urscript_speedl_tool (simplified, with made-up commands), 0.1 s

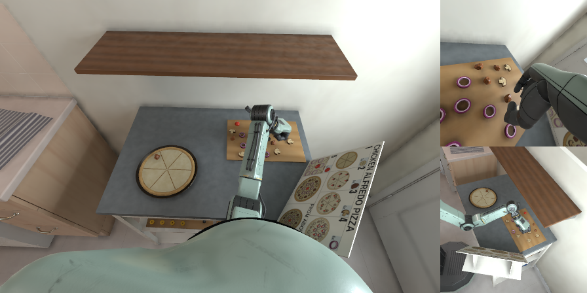R 248 718 571, -1 100 0, 89 1 46, 15, tips 22 32 129, 23 80 130, 8 52 89, -14 48 80. Base. Head 26 54. Camera 772, 0 81 59, 100 0 0

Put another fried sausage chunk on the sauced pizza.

speedl(in_tool([-0.018, 0.027, 0.029, 0.00, 0.00, 0.00]), a=5)
rq_move(222)
set_thumb([0.000, 0.000, 0.000])
set_index([0.000, 0.000, 0.000])
set_middle([0.000, 0.000, 0.000])
set_ring([0.000, 0.000, 0.000])
set_base([0.000, 0.000, 0.00])
set_head([0.00, 0.00])
